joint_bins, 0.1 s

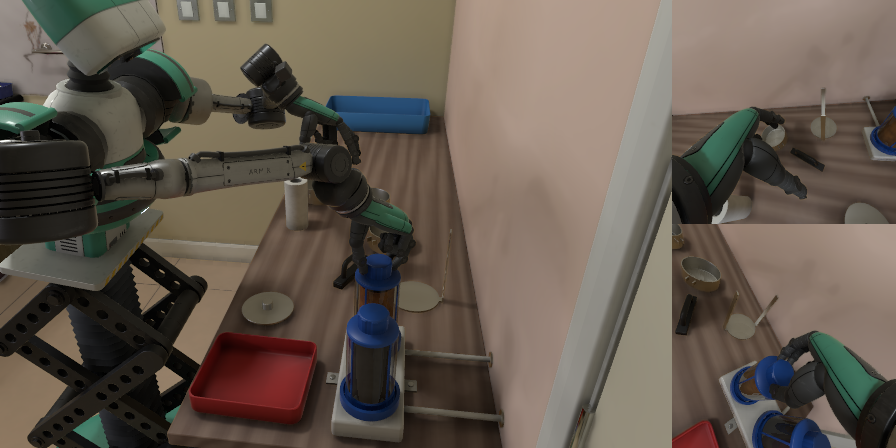R joints 127 49 -119 104 94 -45 20, 556 -136 198, 0 -1 -100, 83 56 0, 34, tips 17 22 124, 24 71 125, 5 71 125, -10 41 57, -22 41 51. L joints 69 48 -43 137 51 -108 95, 440 122 261, 15 -31 -94, -90 -43 0, 96, tips 15 12 123, 23 -106 124, 6 -106 125, -10 -40 66, -21 -39 60. Torso joints 236. Base. Camera 571 -840 656, -10 87 -48, 99 12 0

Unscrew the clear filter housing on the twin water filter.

103 127 158 113 147 110 75 53 128 128 128 128 128 128 128 128 128 128 129 127 128 128 128 128 129 128 128 128 129 128 255 128 128 128 128 128 128 128 128 128 128 128 128 128 128 128 128 128 128 128
